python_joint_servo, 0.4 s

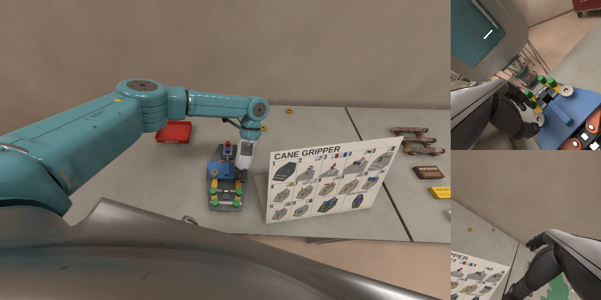R joints 94 70 -44 112 82 -104 36, 426 -363 1298, 0 0 -100, 100 0 0, 96, tips 15 -12 123, 21 106 124, 4 106 125. L joints 74 9 -97 69 110 -88 -114, 368 33 900, 0 0 -100, 99 14 0, 36, tips 15 -21 124, 24 -73 126, 6 -72 125. Torso joints 383. Base. Head 15 57. Camera 111 18 1426, 52 14 -84, 26 -97 0
right.servo_j([1.635, 1.214, -0.776, 1.954, 1.433, -1.808, 0.635])
right.gripper.move(0.096)
right.move_thumb(0.015, -0.012, 0.123)
right.move_index(0.021, 0.106, 0.124)
right.move_middle(0.004, 0.106, 0.125)
left.servo_j([1.300, 0.152, -1.689, 1.199, 1.914, -1.540, -1.995])
left.gripper.move(0.036)
left.move_thumb(0.015, -0.021, 0.124)
left.move_index(0.024, -0.073, 0.126)
left.move_middle(0.006, -0.072, 0.125)
torso.move(0.383)
base.move(0.000, 0.000, 0.000)
head.move(0.264, 1.001)

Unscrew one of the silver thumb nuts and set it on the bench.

left.servo_j([1.290, 0.136, -1.694, 1.170, 1.904, -1.552, -2.032])
left.gripper.move(0.037)
left.move_index(0.024, -0.072, 0.126)
left.move_middle(0.006, -0.073, 0.125)
head.move(0.262, 1.000)
